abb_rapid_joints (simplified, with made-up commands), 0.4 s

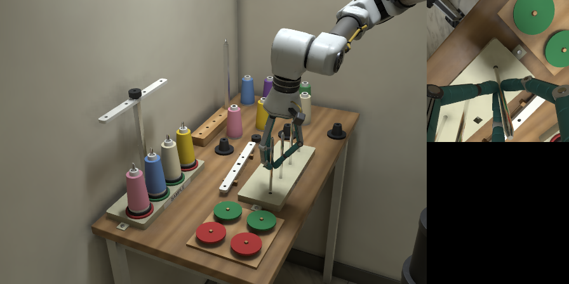R joints 63 40 -96 131 52 -86 74, 408 -61 107, 11 2 -99, 93 34 12, 2, tips 0 -5 199, 8 6 199, -6 4 199. Torso joints 462. Base. Camera -1 799 714, 48 -72 -50, -84 -54 -4
MoveAbsJ [63.5,39.8,-96.3,131.5,52.3,-86.0,74.2], v10, fine, tool0;
g_MoveTo 2.3;
Set_thumb [0.0,-5.5,198.7];
Set_index [8.3,5.6,198.9];
Set_middle [-5.9,4.0,199.1];
Set_torso [461.7];
Set_base [0.0,0.0,0.0];

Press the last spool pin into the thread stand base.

MoveAbsJ [62.3,39.6,-96.9,130.3,50.7,-85.0,73.8], v30, fine, tool0;
g_MoveTo 6.4;
Set_thumb [0.0,4.5,194.8];
Set_index [-10.5,-3.8,190.1];
Set_middle [12.1,-3.2,191.1];
Set_base [0.0,-0.1,0.0];
